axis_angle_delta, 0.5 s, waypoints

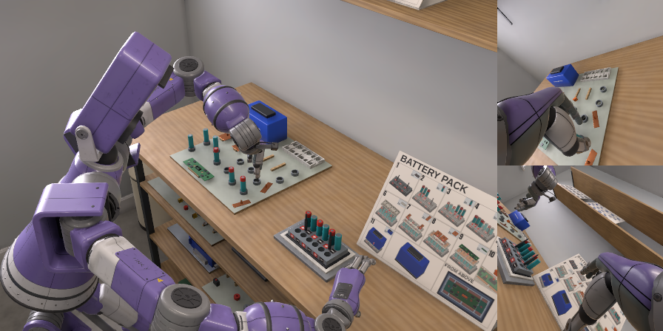R 657 -246 151, 56 48 -67, 21 71 68, 96, tips 15 -12 123, 21 106 124, 4 106 125, -13 107 122. L 471 264 139, 0 0 -100, -25 -97 0, 14, tips 15 -26 124, 15 -68 125, 6 -43 73, -10 -40 65. Base. Camera 367 -1087 1105, 4 82 -57, 100 -8 -3

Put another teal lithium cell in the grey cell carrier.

right position: 0.0 0.0 0.1; rotation: -0.53 -0.57 0.63 0.9; thumb: 0.0 0.0 0.0; index: 0.0 0.0 0.0; middle: 0.0 0.0 0.0; ring: 0.0 0.0 0.0
left position: -4.7 6.4 -3.6; rotation: -0.01 0.04 1.00 6.1; gripper: 1.8; thumb: 0.0 0.4 0.0; index: 0.0 -0.2 0.1; middle: 0.0 -0.1 0.1; ring: 0.0 0.0 0.0
base: 0.0 0.0 0.0
